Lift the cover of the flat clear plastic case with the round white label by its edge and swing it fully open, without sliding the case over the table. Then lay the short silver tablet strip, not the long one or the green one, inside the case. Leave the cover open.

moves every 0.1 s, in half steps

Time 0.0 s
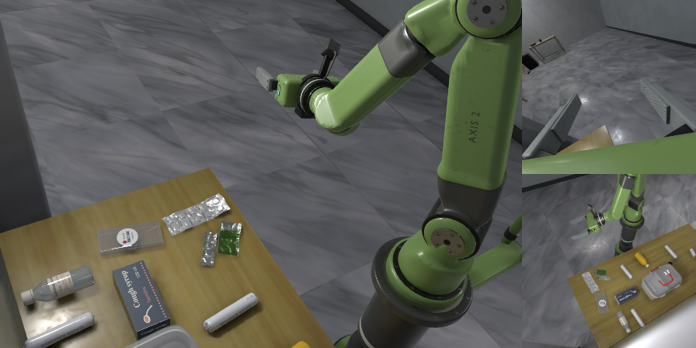C544 R532634456479536591598507520104

R500500500500500500471
R497504497
R490512493496502501500
R475524485490506506500
R460536478487508509500
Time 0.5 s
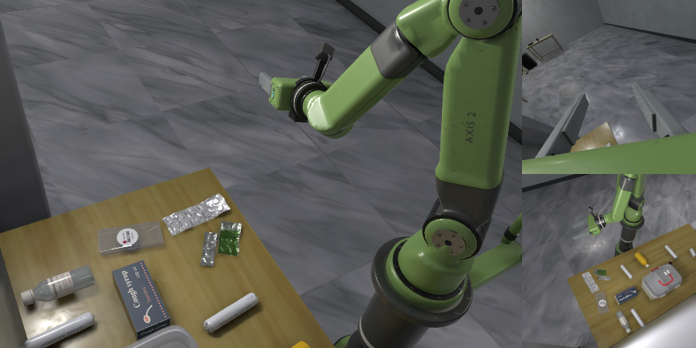C544 R529637454481539590598510517075

R448548471483518516500
R438560464477528523500
R432564460472540532500
R435564459470550539500
R442558463469558545500
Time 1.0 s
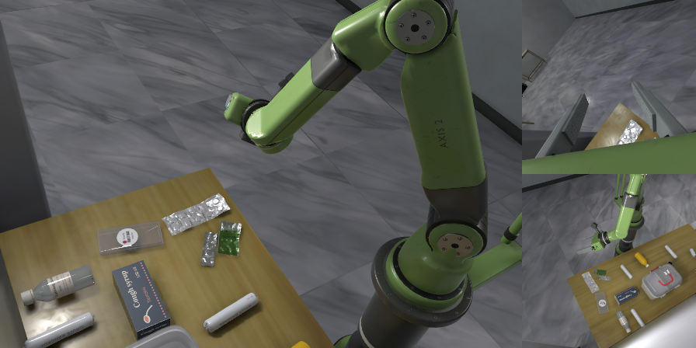C544 R514651446496554584592534483075

R450550465469560545500
R458544472469560545500
R463538475469560545500
R467536478469560545500
R469532477469560543500
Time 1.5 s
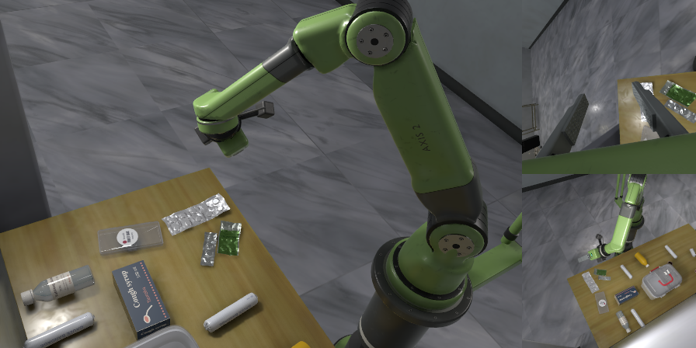C544 R504661439510575565553551432075

R471532477468562541500
R471530479466562540500
R472528480466562538500
R472526480466562538500
R472526480465564536500
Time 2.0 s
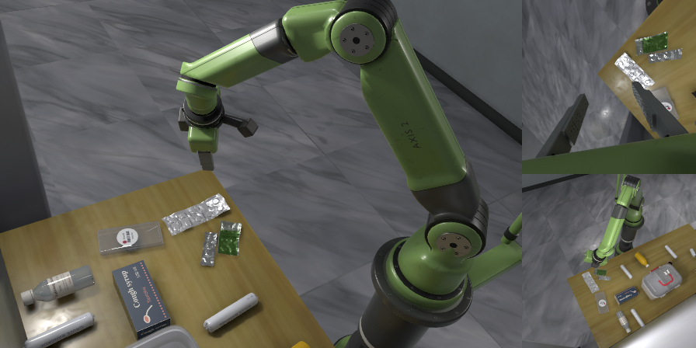C544 R497668434509593535493536407075

R472526480463564535500
R472526480462564531500
R472524480460564530500
R471524479459564528500
R470522481459564526500
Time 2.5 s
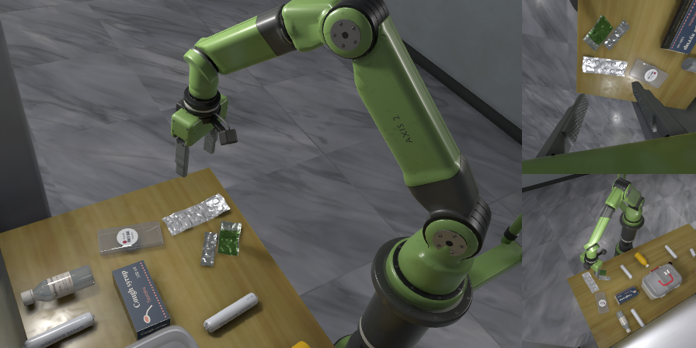C544 R490674429494600501439498421075

R470522481460564524500
R472522482459566522500
R472522482457566519500
R470524481454566516500
R470522481454566514500
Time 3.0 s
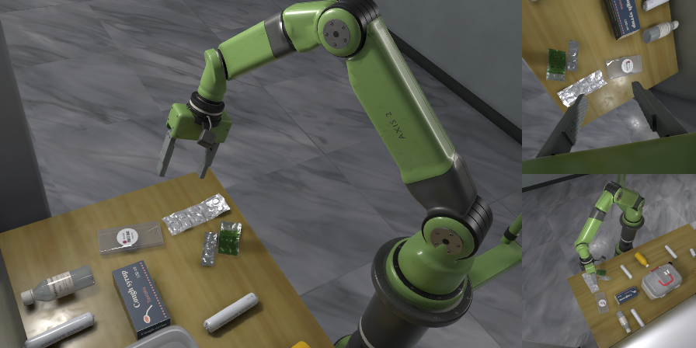C544 R483680425472593475410465472075

R470524481455566512500
R469524483456566510500
R469524483454566510500
R469526485452566507500
R469526485453566505500
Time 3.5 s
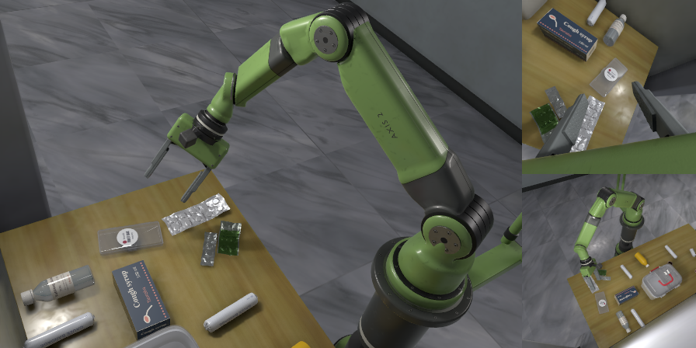C544 R476686421448578464416461538075

R467530484454566502500
R467532484454566500500
R466536486455566498500
R466540486455566496500
R470542489462560495500
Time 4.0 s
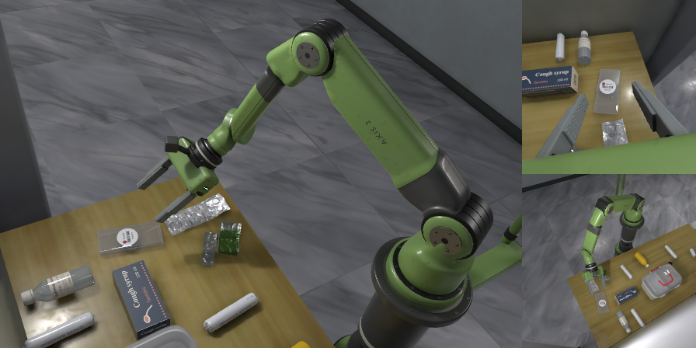C544 R468694417431566471452487587075

R474542490470550496500
R479536494480534496500
R485528496488518499500
R492516500494508500500
R496508499
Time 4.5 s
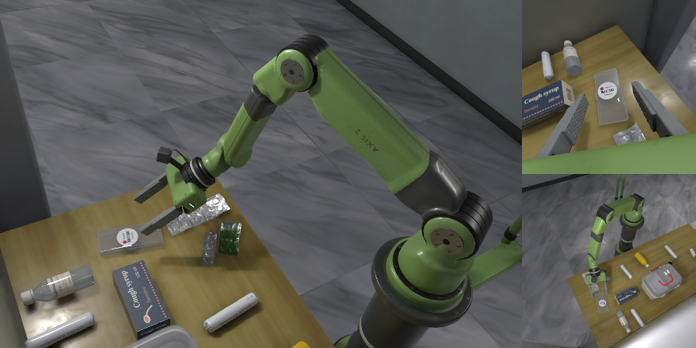C544 R464701416426564478471500596075

hold
hold
hold
R495516496
R489532495500502500500
R486546492
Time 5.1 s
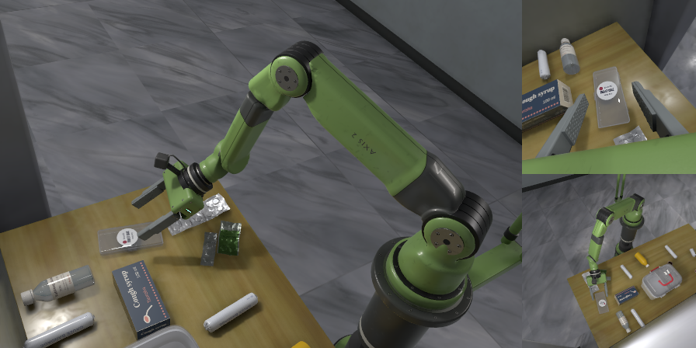C544 R462706415426564478472500596075

R486546492
R488542492
R493530496
R496516499
hold
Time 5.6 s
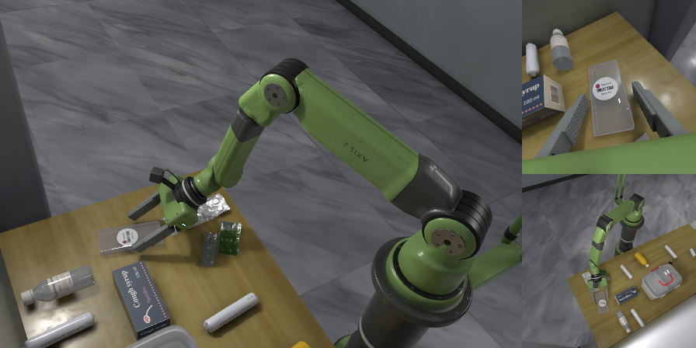C544 R460713414426564479472500596075

hold
hold
R500500500500500500479
hold
hold
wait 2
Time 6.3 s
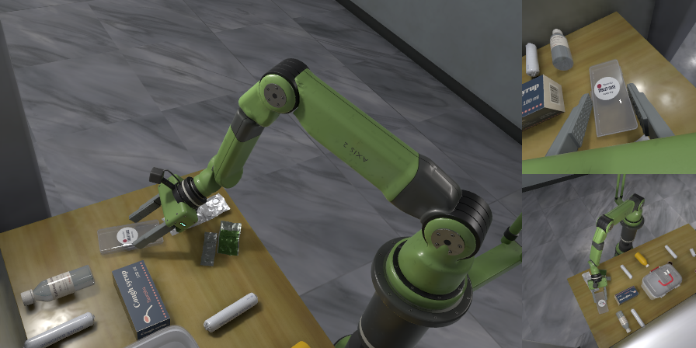C544 R460713414426564479472500596059

hold
hold
R500500500500500500492
hold
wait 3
R501506498500500500490
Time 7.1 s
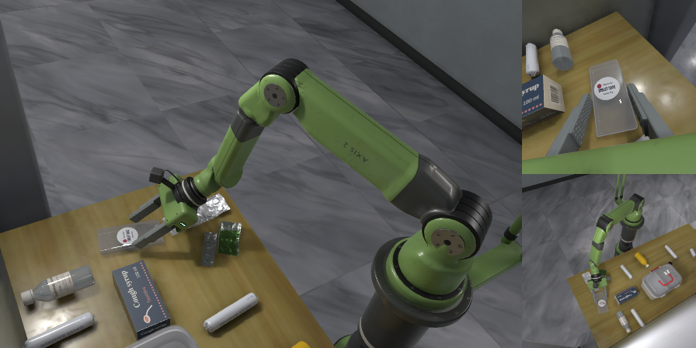C544 R460713414426564479472500596059

R501512496
R502516492495500496500
R505518489489500495500
R506516487483500493500
R506512487477500492500
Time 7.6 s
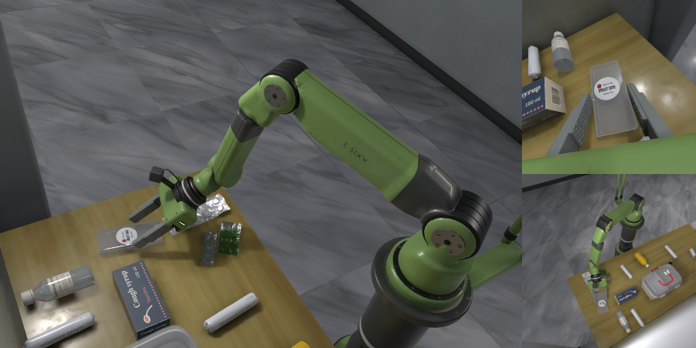C544 R460713413426563477473504596058

R507508490474500489500
R506506493472498488500
R507506496
hold
hold
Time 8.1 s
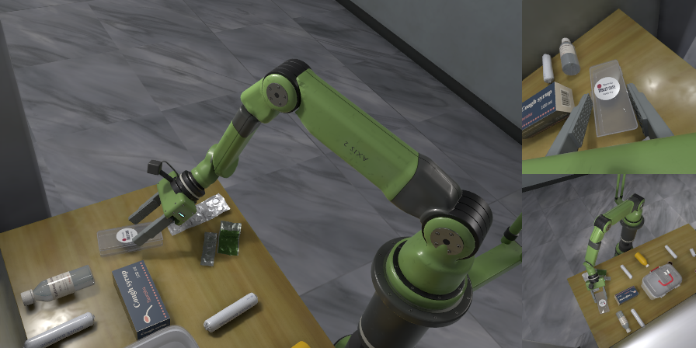C544 R460712413429562467473519594058

hold
R503508497487500494500
R503504497479500492500
R503504497474500490500
R503504497474500490500
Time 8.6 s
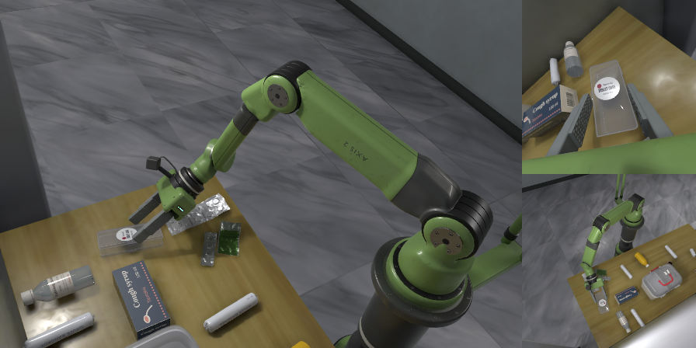C544 R460711413432560459473531591058

R502504499474500490500
R502504499474500490500
R502504499474500490500
R502504499476500491500
R502504501476500491500
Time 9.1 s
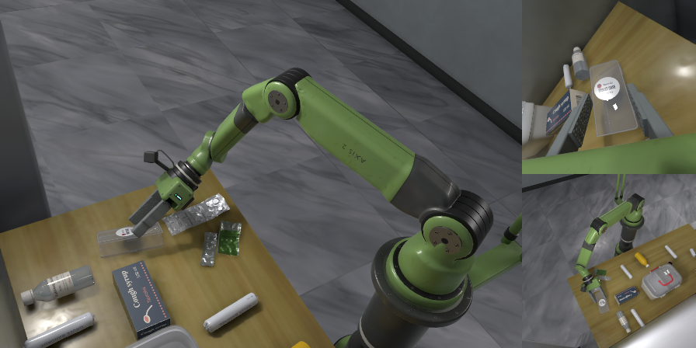C544 R460710413435556448476549584058

R502504501475502493500
R502506501473502492500
R502506501476500491500
R502508499483500493500
hold
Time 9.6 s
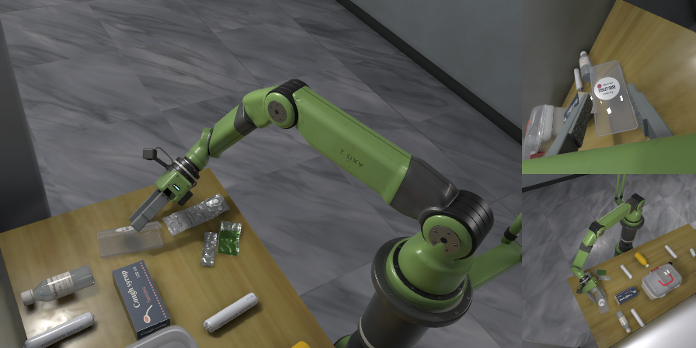C544 R460709414437548439479565573058

hold
R503506497501500498511
R503502497
hold
R501498498498500499500
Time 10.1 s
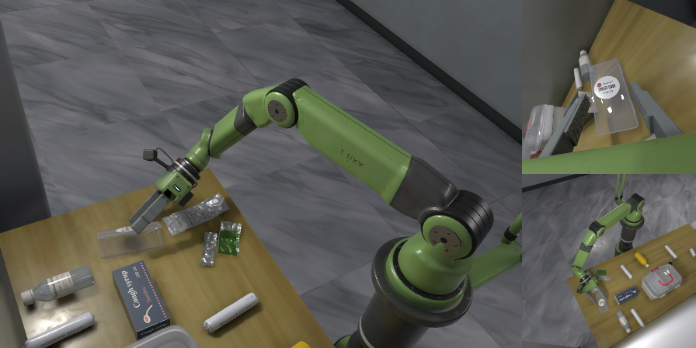C544 R460709414438549439479565573070

R499494502
R499490504500500500500
R498482508504500501500
R497474510508500502500
R498470508517500505500
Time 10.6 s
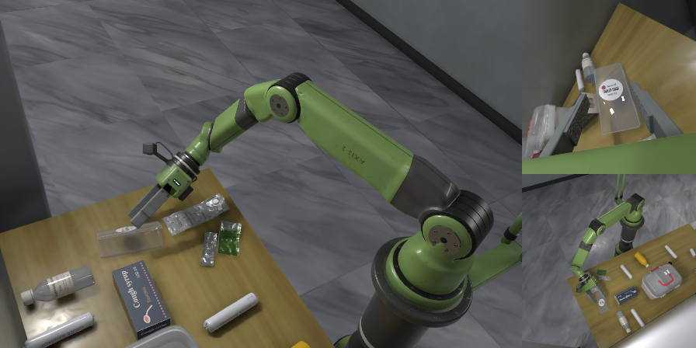C544 R460705415437550440479563575070

R499472504523500507500
R499482502519500505500
R500490500512500503500
hold
R500500500
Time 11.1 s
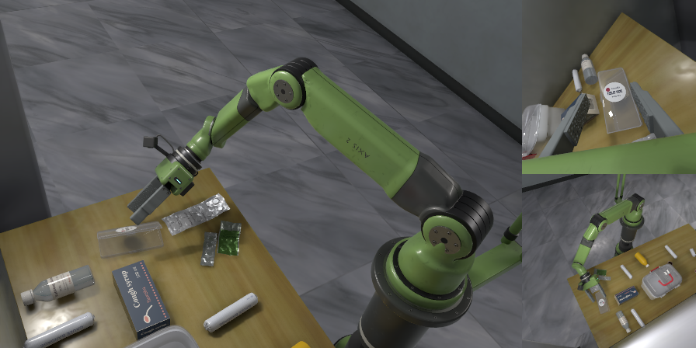C544 R460702415436555446477553582070

hold
hold
hold
R503498488508500502460
R505496476515500504460
R507494467526498505460
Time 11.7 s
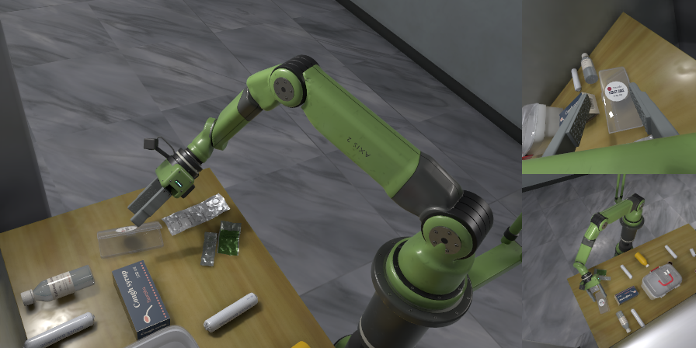C544 R460701413435556449476549584059

R509498467534498505460
R509500467540498507460
R508504473541500509469
R506506479539500509500
R504508485540498507500
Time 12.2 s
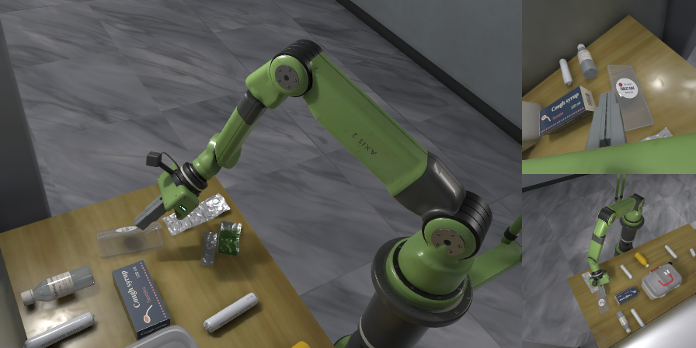C544 R462702406431565468473519594000

R502510486540498507500
R503512490541498509500
R502512492541500509500
R501512496541500509500
R499514498542498508500
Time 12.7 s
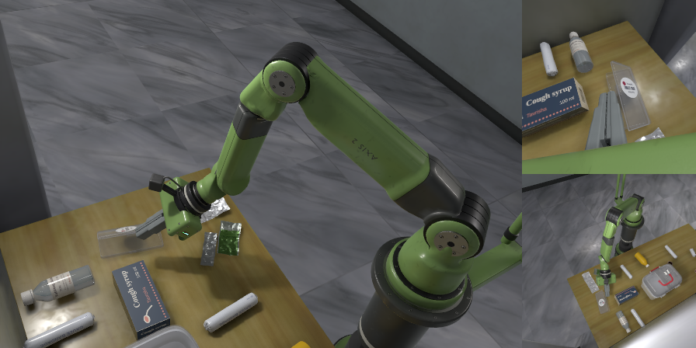C544 R463704404427567489472485595000

R497516503542498508500
R496518507542498508500
R497524510539500509500
R495534517529500506500
R493542523522500504500
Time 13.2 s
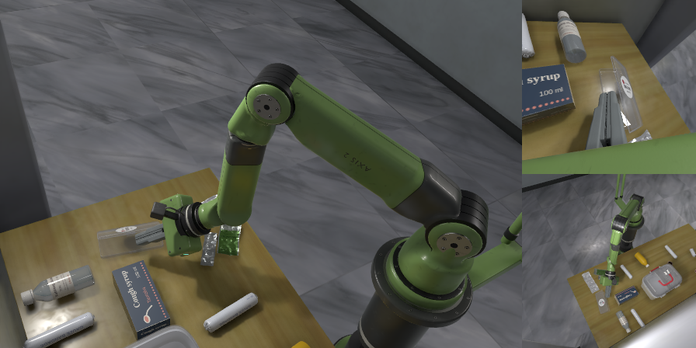C544 R462710406423563509473454585000

R492538523
R495530517
R495520511
R498514506
hold
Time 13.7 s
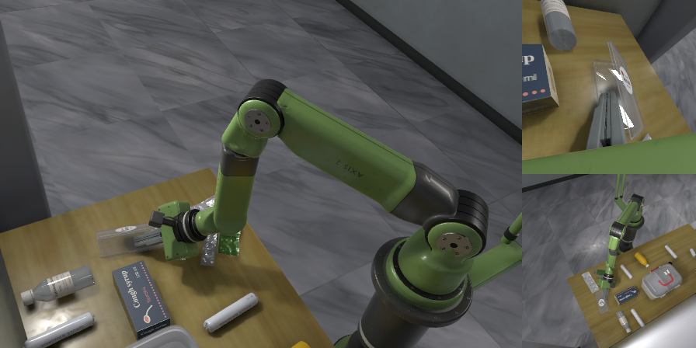C544 R461716409422561512474450582000

hold
hold
R501504502499500498518
R502502507
R502498509496500499500
R501496511496500499500
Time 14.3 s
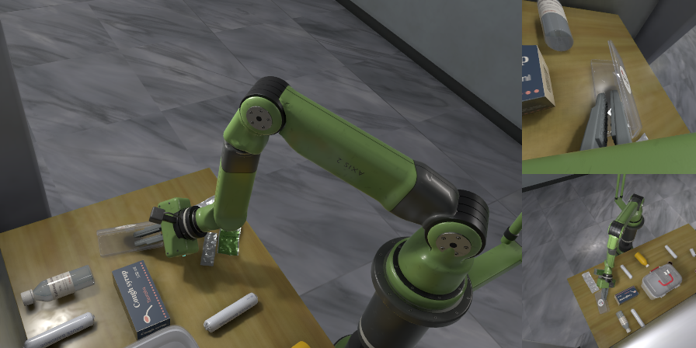C544 R461715411422561511474451583013

R503500505
hold
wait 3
R502504501499500498519
R503502505
R502498509497500497500
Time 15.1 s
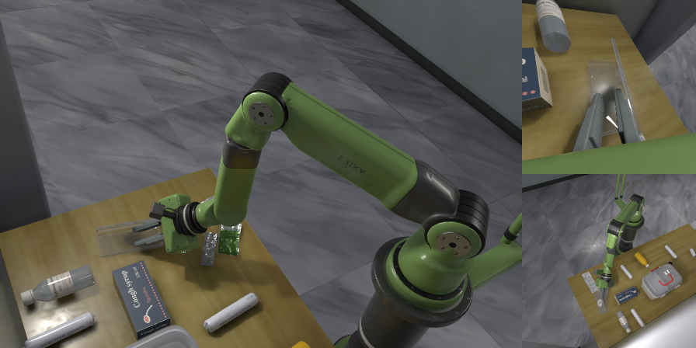C544 R461714412422562511474452584023

R503496511
hold
hold
R502506499
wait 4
R501504502499500498519
